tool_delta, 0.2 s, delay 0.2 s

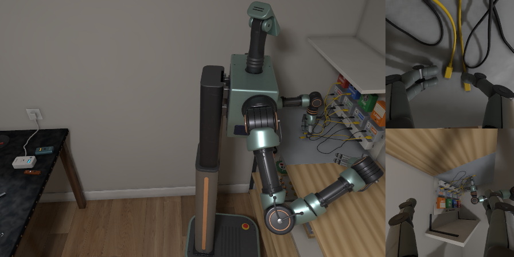R 640 810 844, 38 58 73, -89 0 46, 126, tips 0 -75 146, 12 74 147, -12 74 147. L 671 1088 1393, 0 100 0, -10 0 -100, 38, tips 0 28 130, 12 -27 131, -12 -27 131. Base. Camera 1096, 0 60 80, 100 0 0

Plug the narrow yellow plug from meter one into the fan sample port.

R500500500t500500500i500500500m500500500 L506500500500500515485t500490500i500508500m500506500 B500500500
